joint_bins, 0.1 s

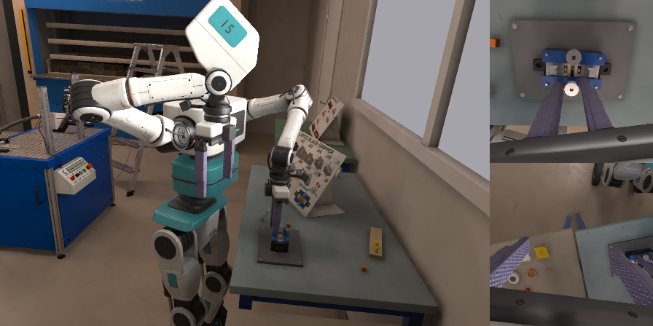R joints 17 117 11 121 -52 99 -147, 284 -370 326, 0 0 -100, 0 100 0, 128. L joints 112 -10 -120 90 -64 58 116, 368 -89 77, 0 -1 -100, 49 -87 0, 28. Torso joints 406. Base. Camera 683 -1097 678, -38 86 -33, 91 42 6

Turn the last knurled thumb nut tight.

128 128 128 128 128 128 128 255 132 126 124 128 134 124 163 1 128 128 128 128
